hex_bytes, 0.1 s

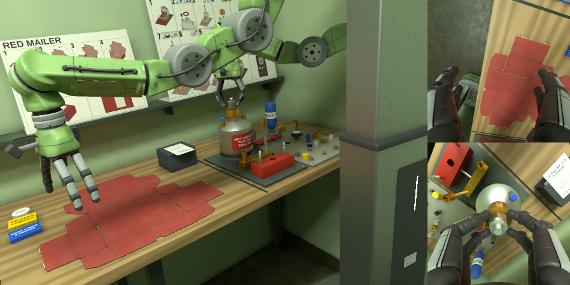R 39 238 1174, 0 100 0, -97 0 25, 26, tips 19 -21 147, 18 21 147, -18 22 147, -18 -22 147. L -346 279 619, 0 100 0, -74 0 68, 126, tips 18 74 147, 18 -74 147, -18 -74 147, -18 74 147. Base. Camera 458, -4 31 95, 99 12 0

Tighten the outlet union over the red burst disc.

7FD8078057FB806554CB6800800800800800800800800800800800800800800800800800800000800800800800800800800800800800800800800800800
